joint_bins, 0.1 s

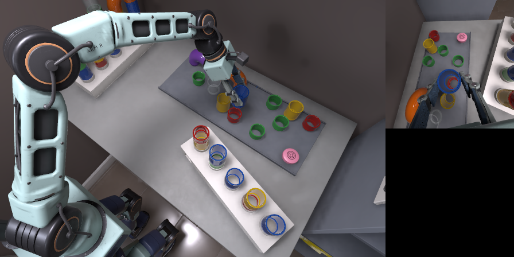R joints -20 40 -32 82 -8 50 72, 643 -132 190, 17 -45 -88, -94 -34 -1, 54. Torso joints 390. Base. Camera 223 -290 827, 32 29 -90, 60 -80 -5

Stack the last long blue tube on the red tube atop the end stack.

120 116 123 143 123 127 134 85 128 128 128 128
